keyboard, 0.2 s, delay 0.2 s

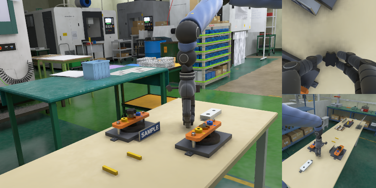R 174 383 1016, 0 100 0, 23 0 97, 36, tips 0 -29 175, 15 30 177, -15 30 177. Base. Camera 417, -1 25 97, 100 6 0

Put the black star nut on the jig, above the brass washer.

> x18 thumb 0 18 -8 index 0 -10 -4 middle 0 -13 -5
